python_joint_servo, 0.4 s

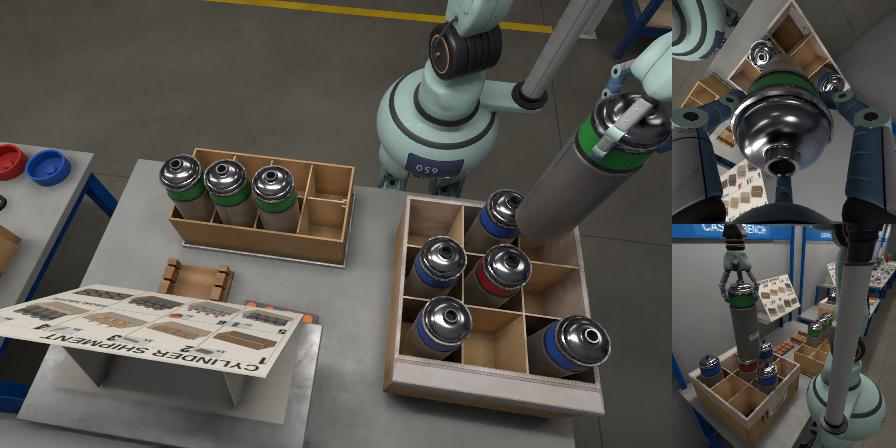R joints -28 -1 87 -2 91 11, 352 179 636, 0 0 -100, 95 30 0, 90, tips 0 -55 147, 45 26 147, -45 26 147. Torso joints 322. Base. Camera 792 -156 1083, -47 -7 -88, -16 99 0
arm.servo_j([-0.497, -0.019, 1.513, -0.029, 1.584, 0.192])
arm.gripper.move(0.090)
arm.move_thumb(0.000, -0.055, 0.147)
arm.move_index(0.045, 0.026, 0.147)
arm.move_middle(-0.045, 0.026, 0.147)
torso.move(0.322)
base.move(0.000, 0.000, 0.000)

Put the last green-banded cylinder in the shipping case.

arm.servo_j([-0.217, -0.168, 1.728, -0.021, 1.518, -0.078])
arm.gripper.move(0.075)
arm.move_thumb(0.000, -0.034, 0.144)
arm.move_index(0.015, 0.009, 0.140)
arm.move_middle(-0.015, 0.009, 0.140)
